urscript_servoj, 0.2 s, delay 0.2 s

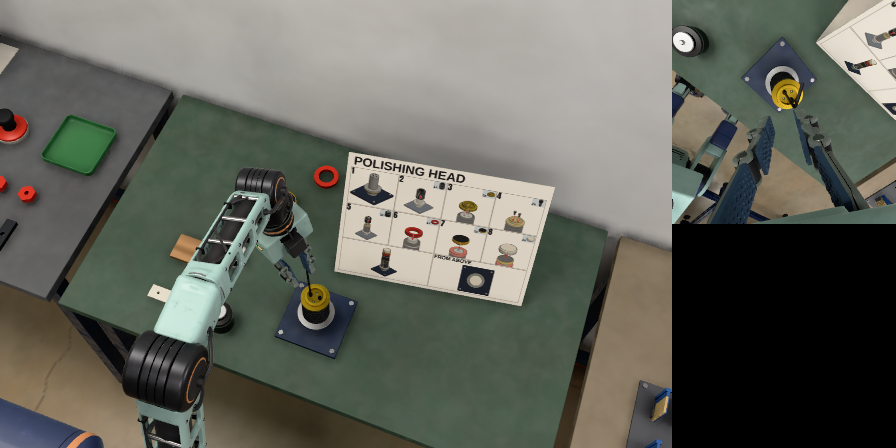R joints 1 9 -5 99 -11 72 124, 457 -93 256, -2 -19 -98, 80 -59 10, 28. Torso joints 304. Base. Camera -153 -289 1614, 47 10 -88, 20 -98 0
servoj([0.0134, 0.1625, -0.0884, 1.7279, -0.1864, 1.2577, 2.1700])
rq_move(203)
set_torso([0.304])
set_base([0.000, 0.000, 0.0000])

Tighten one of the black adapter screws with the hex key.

servoj([0.0574, 0.1875, -0.1355, 1.6820, -0.0703, 1.2816, 2.3289])
